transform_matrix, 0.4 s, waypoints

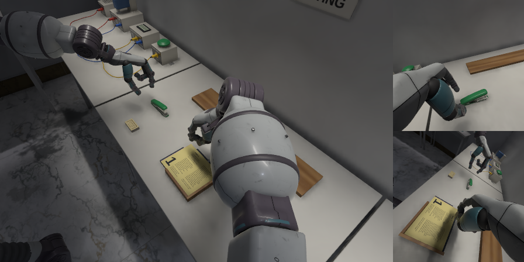R 671 -97 875, -2 -20 -98, 6 98 -20, 0, tips 44 96 117, 40 136 150, 8 50 80. L 658 300 877, 6 -34 -94, -100 -9 -3, 26, tips 21 -26 153, 22 -90 155, 9 -54 93. Base. Camera 366 -424 1453, 41 53 -75, 79 -61 0
right matrix: -0.998 0.063 -0.017 0.671 0.065 0.977 -0.201 -0.097 0.004 -0.202 -0.979 0.875; gripper: 0.000; thumb: 0.044 0.096 0.117; index: 0.040 0.136 0.150; middle: 0.008 0.050 0.080
left matrix: 0.072 -0.996 0.059 0.658 -0.935 -0.088 -0.343 0.300 0.347 -0.030 -0.937 0.877; gripper: 0.026; thumb: 0.021 -0.026 0.153; index: 0.022 -0.090 0.155; middle: 0.009 -0.054 0.093
base: 0.000 0.000 0.000

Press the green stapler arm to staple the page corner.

right matrix: -0.998 0.065 -0.016 0.670 0.067 0.978 -0.199 -0.080 0.003 -0.200 -0.980 0.872; index: 0.041 0.136 0.150; middle: 0.008 0.049 0.081
left matrix: 0.073 -0.995 0.062 0.659 -0.936 -0.090 -0.341 0.301 0.345 -0.033 -0.938 0.876; thumb: 0.021 -0.027 0.153; index: 0.022 -0.089 0.155
